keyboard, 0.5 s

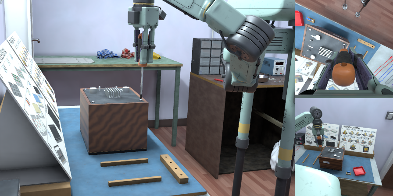R -11 133 1081, 0 100 0, 65 0 -76, 29. Base. Camera 441, 1 24 97, 100 -4 0

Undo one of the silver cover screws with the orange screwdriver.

> f4 s1 q33 x29
